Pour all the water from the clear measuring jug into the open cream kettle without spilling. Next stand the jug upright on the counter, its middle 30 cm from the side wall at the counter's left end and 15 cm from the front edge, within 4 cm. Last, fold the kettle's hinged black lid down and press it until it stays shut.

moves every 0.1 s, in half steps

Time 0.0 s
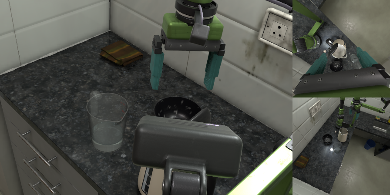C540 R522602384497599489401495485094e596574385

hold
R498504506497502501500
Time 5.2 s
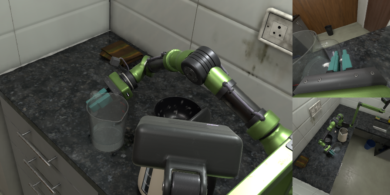C540 R467689462422541453448500586013e540622431

hold
R502492501
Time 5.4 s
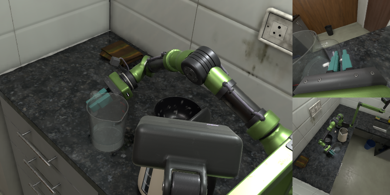C540 R467689462422541453448500586013e540622431

R502482501
R500464500e501482487
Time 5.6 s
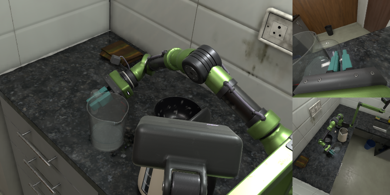C540 R467687462422541453448500586013e541621431

R501448498
R506426496501498503500
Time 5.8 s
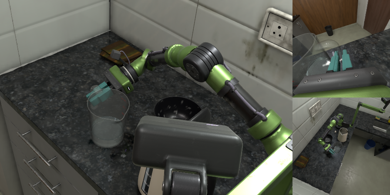C540 R467681462422541453448499586013e541618429

R512412492501498503500
R521406487505496504500
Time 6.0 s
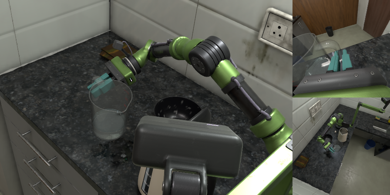C540 R468673461421541453448497585013e543612427

R530408480508494506500
R542416474512490507500
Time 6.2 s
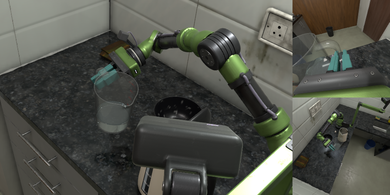C540 R471664460421541454446492584013e547605424

R546426470513488510500
R545442471511490509500
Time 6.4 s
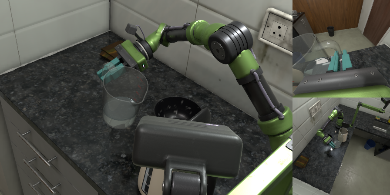C540 R476656456422541453443486581013e551598420

R536456476509492508500
R527470483507494505500
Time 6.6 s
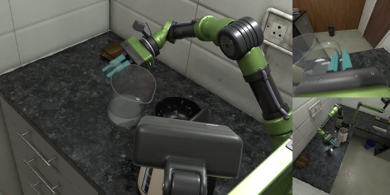C540 R481650453422540452442479578013e555594418

R516480489503496503500
hold
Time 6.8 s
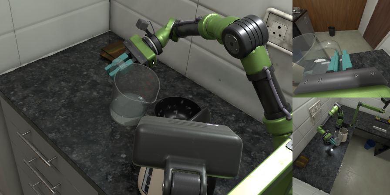C540 R482649453422540452441478578013e557592417

R503496499
hold
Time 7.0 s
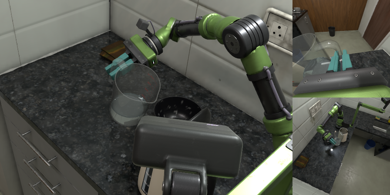C540 R483649452422540452441478577013e557592417

hold
R501496498500500500500
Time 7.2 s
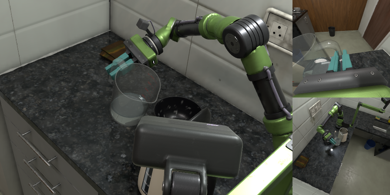C540 R483649452422540452441477577013e557592417

R504490495502500501500
R509482489507500505500
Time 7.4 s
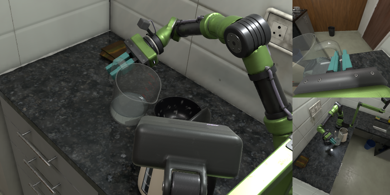C540 R483648452422540452441476577013e558591416

R514474482509500508500e516478472
R519466476514500513500
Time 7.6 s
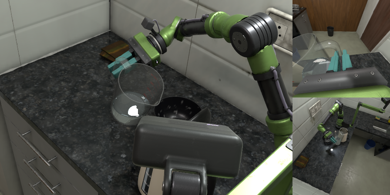C540 R485645450420539455442469576013e560589413

R523460473517500516500
R525456472518500519500
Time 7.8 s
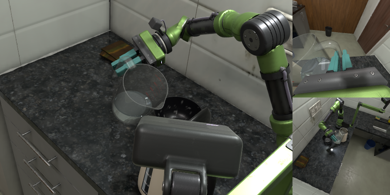C540 R487640447417536458445459573013e564585409

R524456469521500518500
R522456470521500518500
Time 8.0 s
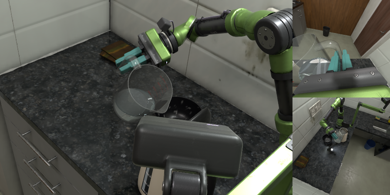C540 R489637444415534460448452571013e569582405

R522458475521498518500
R521460476519498517500
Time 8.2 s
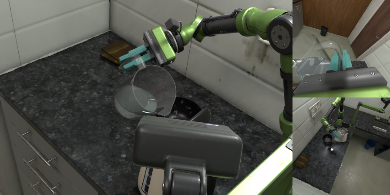C540 R492631441412531463452441565013e574579402

R517462477520500515500
R513466480518500514500
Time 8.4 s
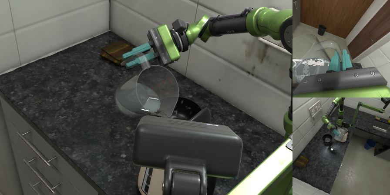C540 R494628439411529465455435561013e579577398

R512472483515498511500
R510478487513500510500
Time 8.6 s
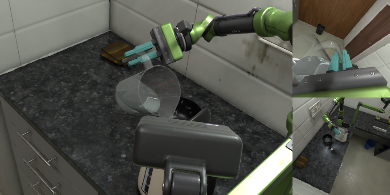C540 R495625437410527467458429557013e582576396

R509482489511500509500
R508484491509500508500
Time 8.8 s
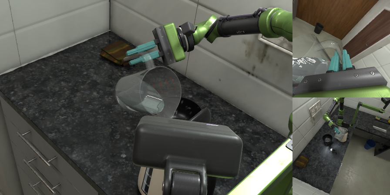C540 R496623436408525468461424553013e585576395

R508486492508500508500
R506486492508500508500
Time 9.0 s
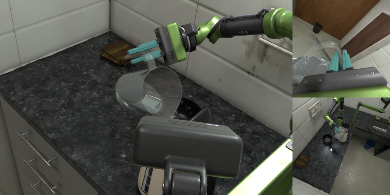C540 R497622435408523469464422550013e587575393

R507488490508500506500
R508488491510500507500
